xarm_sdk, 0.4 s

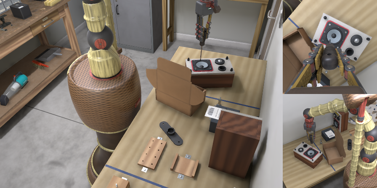R 467 274 301, 0 -1 -100, 65 76 -1, 29. Base. Camera 692 -876 935, -35 66 -66, 91 41 -7
arm.set_servo_cartesian([467.2, 274.0, 300.9, -179.7, 0.1, 139.8])
arm.set_gripper_position(187)
base.move(0.0, 0.0, 0.0)

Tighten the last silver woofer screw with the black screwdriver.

arm.set_servo_cartesian([454.6, 244.7, 286.2, -179.3, -0.3, 184.1])
arm.set_gripper_position(134)
base.move(0.0, -0.1, 0.0)
